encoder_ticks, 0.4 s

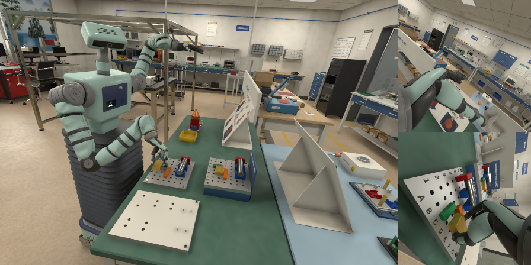R joints 29 15 -29 120 34 -135 59, 462 -169 49, 9 -51 -86, 98 18 0, 20, tips 13 16 104, 13 60 105, 6 38 53. L joints 23 136 23 125 -125 73 -39, 447 272 533, 88 -37 -28, -39 -92 0, 81, tips 13 10 103, 18 -89 104, 3 -89 105. Torso joints 260. Base. Camera 858 -808 548, -29 87 -41, 94 34 7
2375,2219,1717,3413,2433,508,2719,20,13,16,104,13,60,105,6,38,53,2312,3593,2308,3469,621,2878,1609,81,13,10,103,18,-89,104,3,-89,105,260,0,0,2048

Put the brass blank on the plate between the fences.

2379,2225,1696,3395,2413,513,2720,4,15,30,102,15,46,102,6,38,53,2312,3593,2307,3470,621,2878,1609,81,13,10,103,18,-89,104,3,-89,105,260,0,0,2048
